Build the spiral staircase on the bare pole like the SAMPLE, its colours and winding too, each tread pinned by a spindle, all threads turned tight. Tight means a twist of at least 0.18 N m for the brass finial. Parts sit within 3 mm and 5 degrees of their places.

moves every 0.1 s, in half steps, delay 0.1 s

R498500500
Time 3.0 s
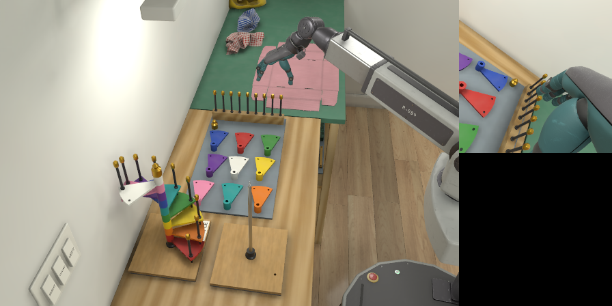C542 R526723599500600500404500526093t515490622i521603619m504605623r487605619l472601598e570677577

B501497500
B503490500
B506480500
B510471500
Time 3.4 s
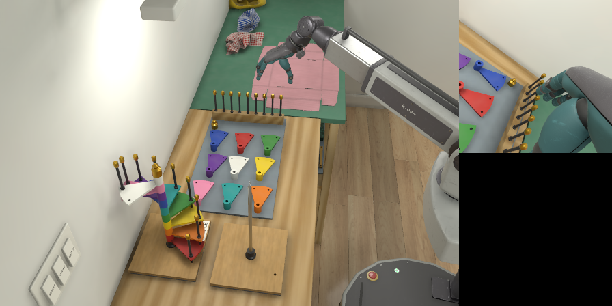C542 R526722601500600500404500526093t515490622i521603619m504605623r487605619l472601598e570677579

B513462500
B515454500
B517447500
B519442499
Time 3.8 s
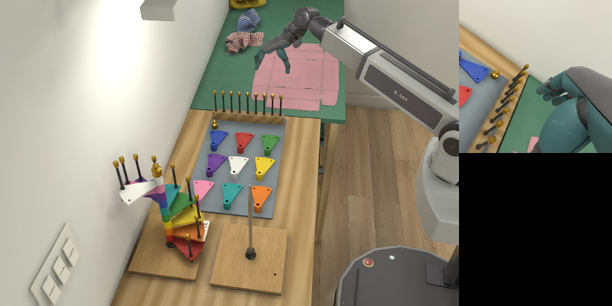C542 R525723617500600500404500526093t515490622i521603619m504605623r487605619l472601598e569677595

B521438499
B521436500
B521436500
B521437500
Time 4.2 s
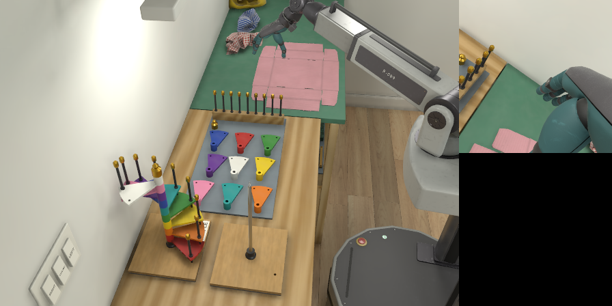C542 R524723645500600500404500526093t515490622i521603619m504605623r487605619l472601598e568677623

B520440500
B518444500
B516450500
B514457500
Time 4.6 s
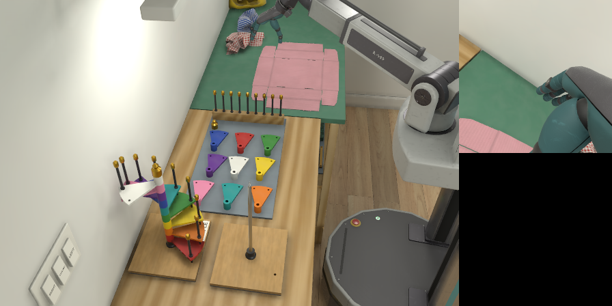C542 R522723676500600500404500526093t515490622i521603619m504605623r487605619l472601598e566677651

B512466500
B509475500
B505485500
hold
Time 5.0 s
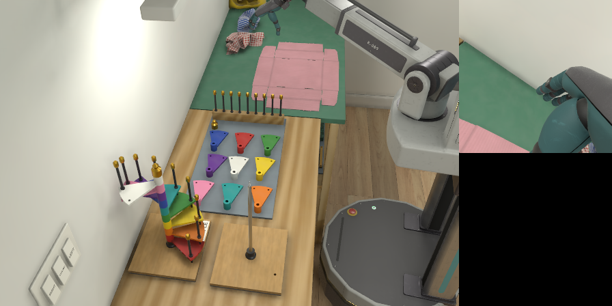C542 R521723691500600500404500526093t515490622i521603619m504605623r487605619l472601598e566677667

hold
hold
hold
hold
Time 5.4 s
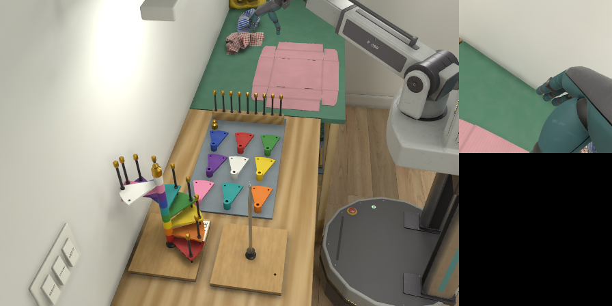C542 R522723691500600500404500526093t515490622i521603619m504605623r487605619l472601598e566677668

hold
Ri501500500r500493502l500498501
Ri502500500m501500500r500464501l501481507
Ri502500500m502500500r501442485l504457503
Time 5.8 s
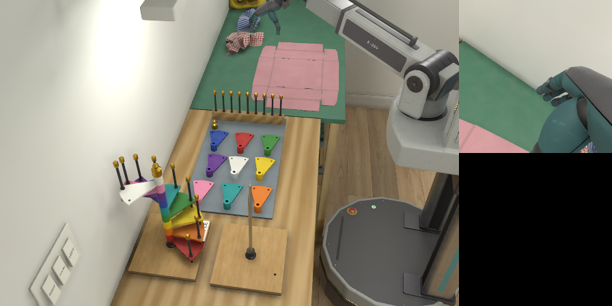C542 R522723691500600500404500526093t515490622i521603619m504605623r487604620l472601599e566677669

Rm502500500r503440464l509440482
Rr504463462l509452467
Rr503485473
Rr501496488l502495487
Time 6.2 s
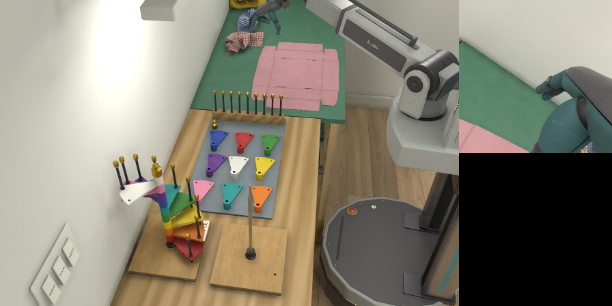C542 R522723691500600500404500527093t515490622i523603619m506605623r490536591l479539587e566677669

Rr500498494l502499494
R496492493498500500500t500504500i500497501m500496500r500499497
R494478481492498502500t500507500i500494502m500493500l501499498
R486478456488496503500t500510500i500491503m500490500
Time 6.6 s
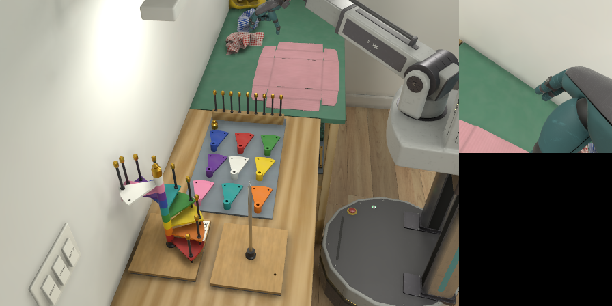C542 R521721690500600499404500526093t515492622i523602620m506603623r491531579l482533571e566677668

R479490427486496503500t500511500i500492502m500489500
R475508407486496503500t500511500i500491502m500489500
R471520400486494503500t500511500i500491501m500489500
R471526400486494503500t500510500i500491501m500489500
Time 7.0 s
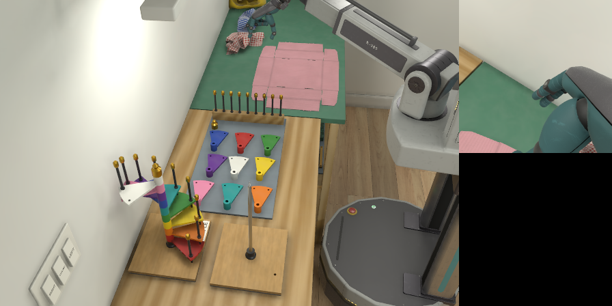C542 R518720676498600490403500524073t515504622i523592622m506591623r491531579l481532571e564676660

R472528402486496503500t500507500m500495500
R472532404486496503500t500506500i500495500m500495500
R472534404486496503500
R472534404486496503500t500499500i500497500
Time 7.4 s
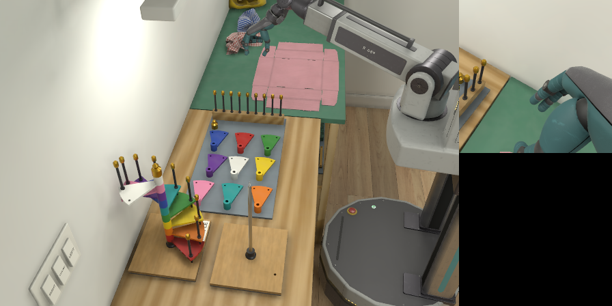C542 R511727651496598480402500520051t515515622i523582623m506581623r491531579l481532571e561682645

R472536404486496503500t500499500i500498500
R472538406486496503500t500501499m500497499r500500499l501500500
R474538405486494501500t501513498i500493500m500492499r500499496l501500497
R474542405486494501500t500499500i501500500m501500500r500500499l501500500
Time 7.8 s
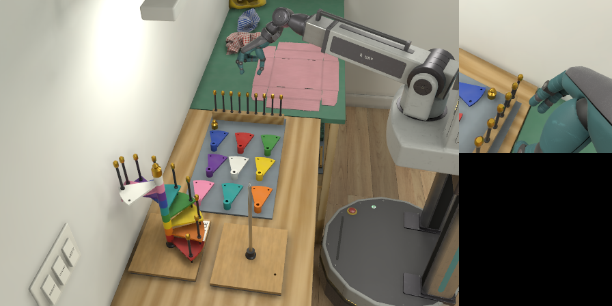C542 R505735629495595470401500517048t515516622i523580623m506578623r491531578l482532571e557690631

R475544407486496503500t500507499i500496500m500498500r500500498l501500499
R475546409484496504500t499495501i500502500m500505501r500500501l500500502
R476550411484496504500r500500501
R476554413486496501500m500503500
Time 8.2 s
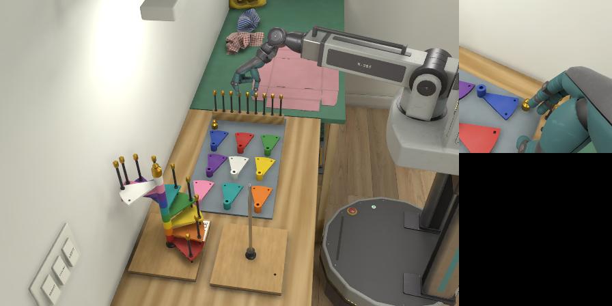C542 R500745608495592460401500513043t515520622i523577623m506577623r491531577l482532570e554699619

R479558415486498501500
R480562420486498503500i500501500
R483568426486496503500
R489562441486496501500
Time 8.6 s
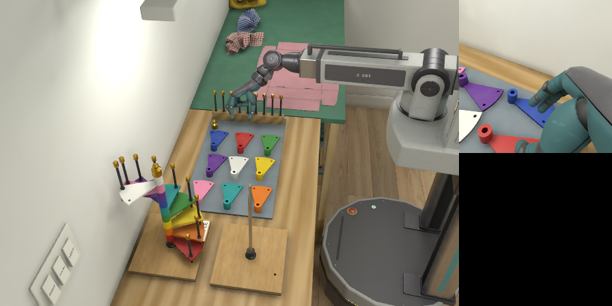C542 R495758589495587451401500511047t515517622i524579623m506579623r491531578l481532571e550711607

R493548461490498500500
R496528480494500501500
R497512495
R498502502
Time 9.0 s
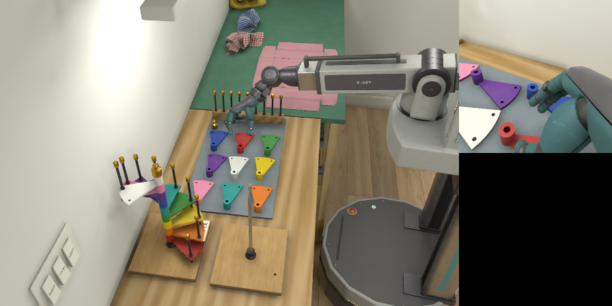C542 R494766581495584446400500509048t515516622i524579623m506579623r491531578l481532571e548722602

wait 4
R498500502
hold
R498500502
hold
hold
R502512489t500502500i500499500m500498500
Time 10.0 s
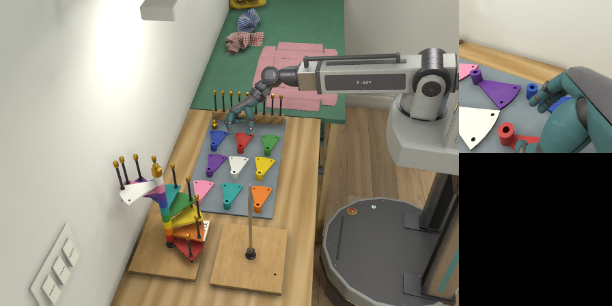C542 R494766581495584446400500509048t515516622i524579623m506579623r491531578l481532571e548722602

R504524474t500505500i500496500m500495500
R505532468498500498500t500504500
R503534469t500504500i500495500m500495500
R500532473t500504500i500493500m500495500
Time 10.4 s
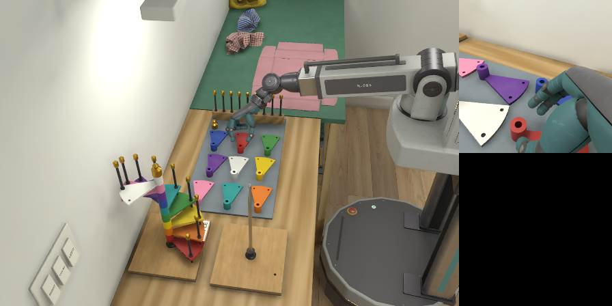C542 R495771577495583445400500509041t515520622i524576623m506575623r491531578l481532571e549725599

R498526482t500504500i500493500m500495500
R498514492t500504500i500493500m500495500
Rt500505500i500493500m500495500
Rt500505499i500493499m500495500
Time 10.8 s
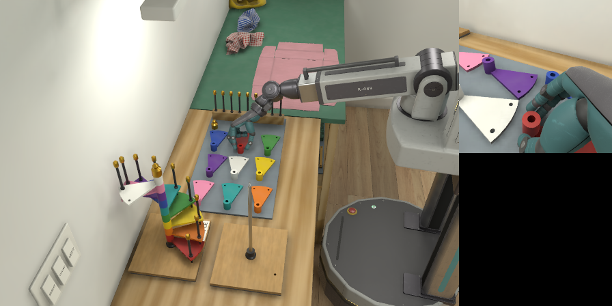C542 R495776572495583445400501509028t515525622i524567623m506568623r491531578l481532571e549730595

Rt500505500i500494499m500495500
Rt500505500i500495499m500495500
Rt500499500i500502500m500495500
Rt500502499i500502500m500499500
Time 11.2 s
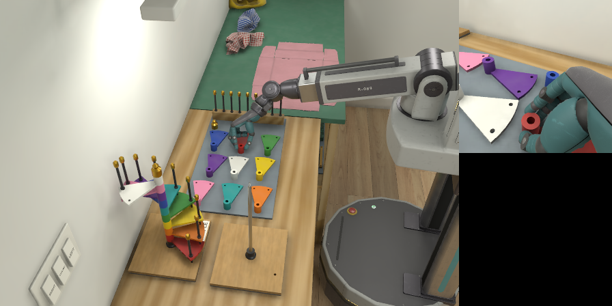C542 R495776572495583445400501509019t515528623i524562623m506563623r491531578l481532571e549730595

R498502500t501509498i499498500m500498499r500500498l501500499
Rt502516495i499494499m500495497r500499496l502499496
Rt501510497i499496499m500496498
Rt501511497i499495499m500494498r500499496l502499496
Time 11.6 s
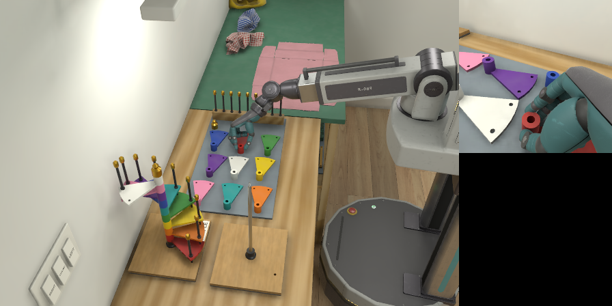C542 R495776572495583445400501509017t515530622i524563623m506563623r492531576l482531568e549730595

R500500502r500499496l502500496
Rr500499496l502500496
Rr500499496l501499496
Rm499494497r500499496l500499496
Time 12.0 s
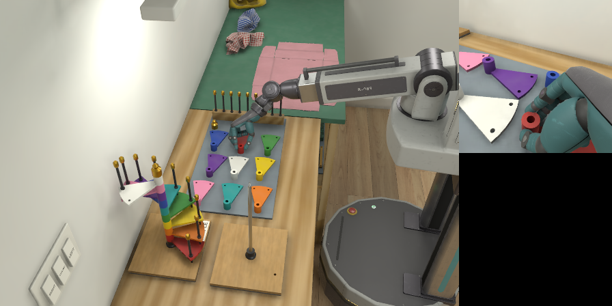C542 R495776572495583445400501509018t515530622i523563623m507562623r492530573l484531563e549730595

hold
Rr500499496l500500498
R498494502
R498482502t500511496m500495498r500500496l501501499
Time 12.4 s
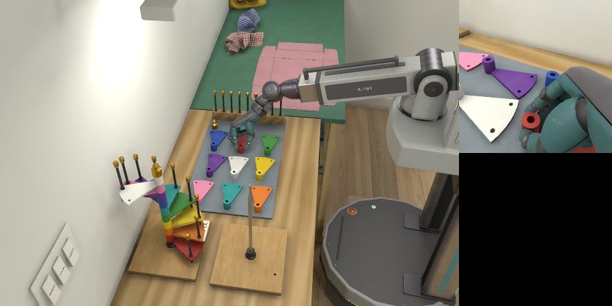C542 R495776572495583445400501509017t515530622i523563623m506562622r492528568l483530559e549730595

R499458496502502500500
R497428488506506499500r500500497l500501499
R494408473510510498500
R490404457512514497500t501512496i499494498m500494498r500500497
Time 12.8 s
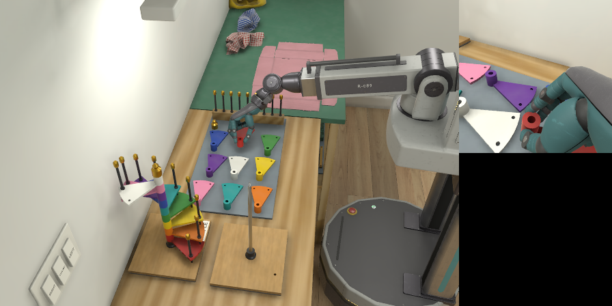C542 R495767571495585447401501511017t515530622i523563623m506562622r492528566l483531557e550722593

R489408441510516500500t501514495i499493498
R486416429508516500500t501516495i499492498m500492497
R488424421508518498500t501515495
R491430416505520497500
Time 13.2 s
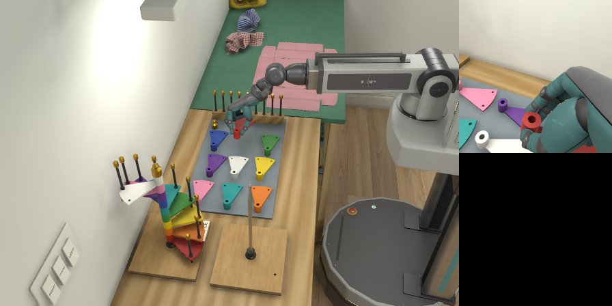C542 R492745557490589456403501524016t515531622i523562623m506562623r492528564l483531557e550704578

R495432413503520497500
R498434412504522499500
R504436411502524500500
R508438410500524500500
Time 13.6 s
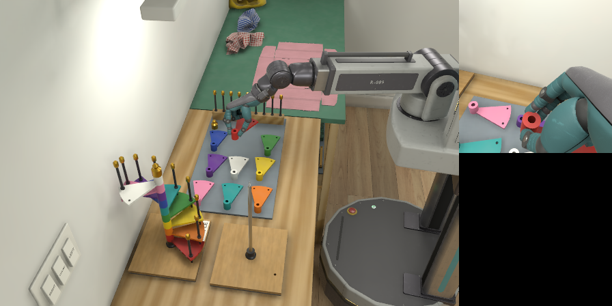C542 R491731538484591462408501540016t515531622i523562623m506562622r492528564l483531557e550691557

R513440411500526500500
R517440412498528500500
R521440413498528498500
R525440412498530498500
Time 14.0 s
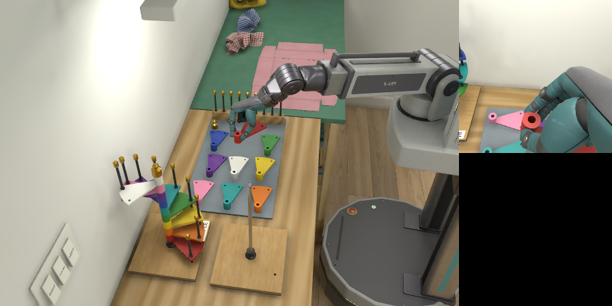C542 R494719520477591466417500556016t515531622i523562623m506562622r492528564l483531557e553680534

R527440412498532500500
R529444409498532500500
R528448407498532500500
R526450408498534500500
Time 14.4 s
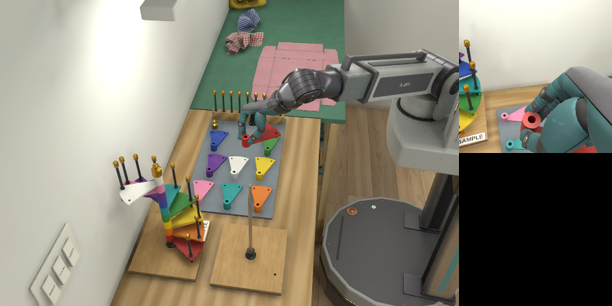C542 R500706501469591471433500574016t515531622i523562623m506562622r492528564l483531557e556669511

R525454404500534498500
R524460400500534498500
R522470399500534498500
R518480398500534498500
